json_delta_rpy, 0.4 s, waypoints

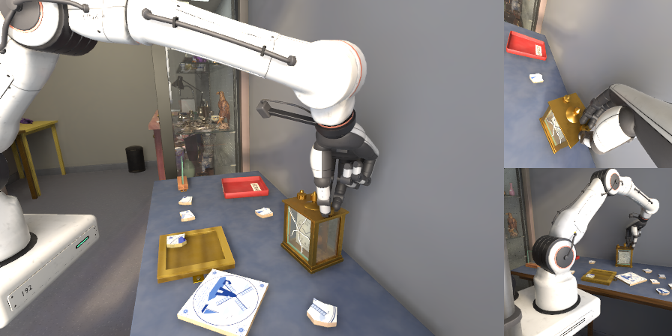R 771 80 158, 0 0 -100, 52 86 0, 14, tips 21 49 177, 34 82 178, 9 84 178, -14 60 80, -31 59 72. Base. Camera 627 -439 398, -4 95 -30, 100 4 -1

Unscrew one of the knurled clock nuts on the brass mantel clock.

{"arm": {"position": {"x": 0.4, "y": 0.6, "z": -0.1}, "rotation": {"roll": 0.5, "pitch": 0.4, "yaw": 12.5}, "grip": 0.00, "thumb": {"thumb_x": 0.6, "thumb_y": 9.5, "thumb_z": -2.6}, "index": {"index_x": -1.7, "index_y": -4.9, "index_z": -2.0}, "middle": {"middle_x": -0.2, "middle_y": -4.6, "middle_z": -1.9}, "ring": {"ring_x": -0.2, "ring_y": 0.4, "ring_z": -0.1}, "little": {"little_x": 1.0, "little_y": -0.6, "little_z": 0.7}}}
